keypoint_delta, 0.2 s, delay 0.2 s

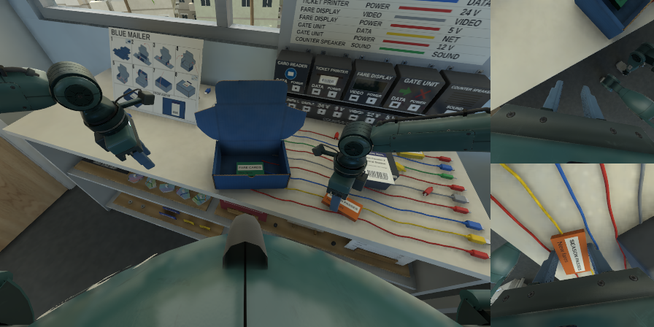R 265 487 278, 14 98 -12, 62 1 79, 55. L -249 366 326, 13 98 13, 49 5 -87, 36. Base. Head 0 50. Camera 1256, 0 77 64, 100 0 0

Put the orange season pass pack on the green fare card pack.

R500482500505500506495500494 B500500500
